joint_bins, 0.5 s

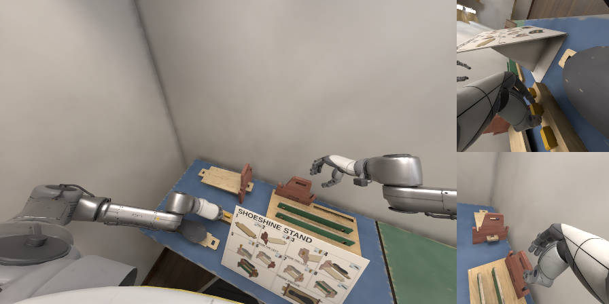R joints 80 85 -115 126 18 -18 83, 553 -264 303, 1 16 -99, 88 47 8, 42, tips 14 22 134, 24 79 136, 6 80 135, -11 80 131. L joints 27 58 -84 116 9 -18 -15, 437 141 67, 52 -11 -85, 21 98 0, 15, tips 15 -29 134, 16 -72 135, 7 -47 71, -11 -44 63. Torso joints 924. Base. Camera 135 16 805, 69 14 -71, 20 -98 0

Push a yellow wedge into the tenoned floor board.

128 128 128 128 128 128 128 104 128 128 128 128 128 128 128 128 128 128 128 128 168 148 96 156 172 114 136 0 128 130 128 127 126 129 128 127 127 128 127 127 128 128 128 128
